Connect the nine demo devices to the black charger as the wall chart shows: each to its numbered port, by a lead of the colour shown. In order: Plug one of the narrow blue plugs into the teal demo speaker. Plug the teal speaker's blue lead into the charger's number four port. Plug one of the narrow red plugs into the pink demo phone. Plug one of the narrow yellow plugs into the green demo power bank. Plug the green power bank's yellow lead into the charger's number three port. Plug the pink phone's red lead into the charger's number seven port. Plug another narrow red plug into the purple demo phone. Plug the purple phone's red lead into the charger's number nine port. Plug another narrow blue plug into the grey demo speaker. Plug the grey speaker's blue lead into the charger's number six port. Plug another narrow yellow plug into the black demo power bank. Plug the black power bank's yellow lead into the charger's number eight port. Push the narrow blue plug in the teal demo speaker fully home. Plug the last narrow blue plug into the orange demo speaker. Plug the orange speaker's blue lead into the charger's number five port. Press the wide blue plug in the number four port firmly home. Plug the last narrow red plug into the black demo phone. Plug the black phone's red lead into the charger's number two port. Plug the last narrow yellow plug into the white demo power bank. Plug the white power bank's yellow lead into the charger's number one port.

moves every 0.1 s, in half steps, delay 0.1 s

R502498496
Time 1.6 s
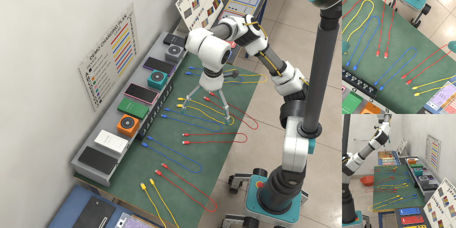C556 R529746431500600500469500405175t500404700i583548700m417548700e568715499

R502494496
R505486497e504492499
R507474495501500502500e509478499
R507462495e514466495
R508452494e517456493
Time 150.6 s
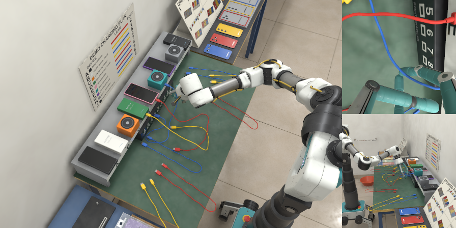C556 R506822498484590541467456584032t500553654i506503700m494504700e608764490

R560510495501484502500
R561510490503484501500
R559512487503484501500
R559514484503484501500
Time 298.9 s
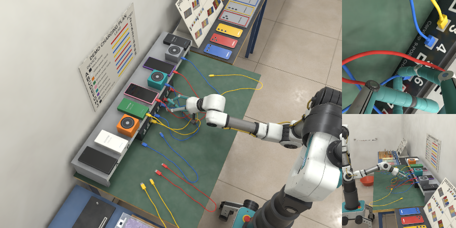C556 R490834492426558535448418525031t500553654i506501697m494501698e626809434

R488490501
R487490502i490499497m511499496
R485488503i486500496m515500495
R486490505i485503497m516503496
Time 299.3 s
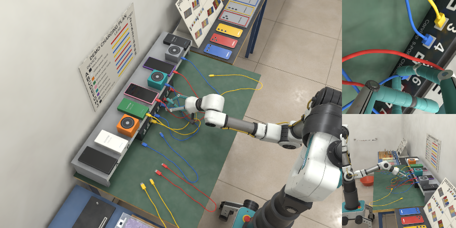C556 R489833493427558535448418525031t500553654i506498697m494498696e625809434

R488492503i485503496m516503496
Ri486504497m515503497
R493492500501500502500
hold
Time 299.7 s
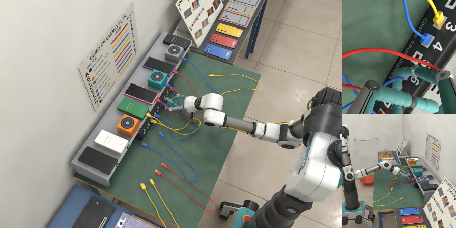C556 R488833493427558535448419525028t500553654i502497696m498497696e624809435

Ri491503498
hold
R491496501
R491500501
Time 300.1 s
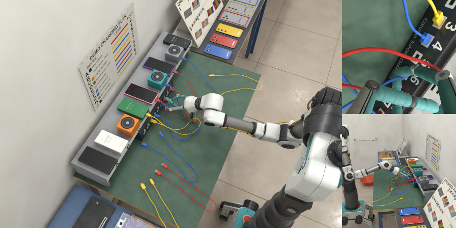C556 R488832493427558535448419525029t500553654i503496697m499496696e624809434

R489500502m512505497
R488500503i491504498m510504498
R486496505m509504498
Ri491504498m510504498
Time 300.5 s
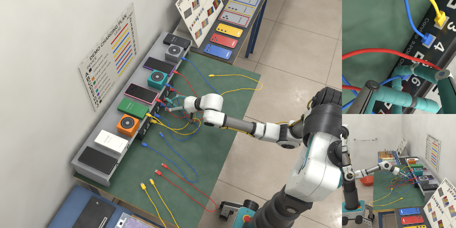C556 R488834494427558535448419525031t500553654i504495696m500495695e623809435

Rm510505498
hold
Rm506504499
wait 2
R489494502i492506499
R488494501
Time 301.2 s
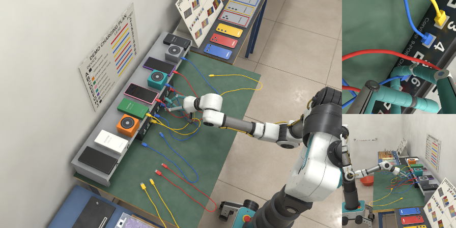C556 R487833494427558535448419525033t500553654i503493696m499493695e623809435

R487494502m504503500
hold
hold
hold
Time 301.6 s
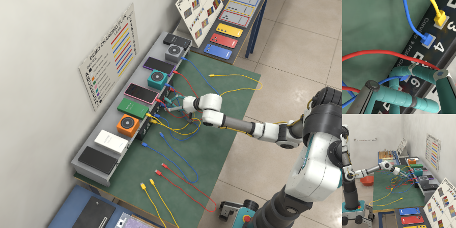C556 R487834494427558535448419525034t500553654i502492695m498491694e622809435

R489492502
R488490503m503503500
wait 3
R491492504
Rm502503500
hold
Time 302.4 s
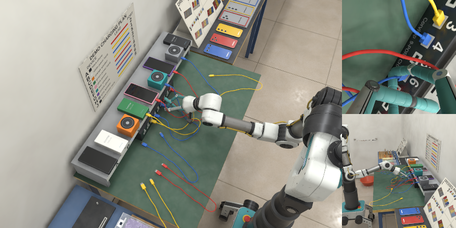C556 R486833494427558535448419525037t500553654i501490694m497489693e622809435

R491494504
hold
Rm503503501
Ri497506501
hold
R491492504
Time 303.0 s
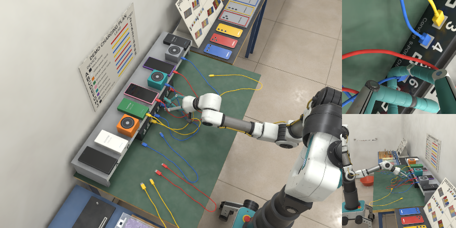C556 R486833494426558535448419525039t500553654i501489694m497488693e622809435

R491492504
R488492503
Ri498504500
R491492504
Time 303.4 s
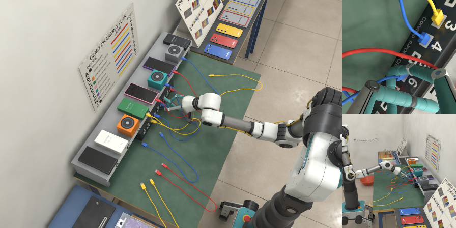C556 R486833494427558535448419525041t500553654i501487694m497486693e621809435

hold
Ri497506501
hold
R494494502i498504501
R501498497
R508502494
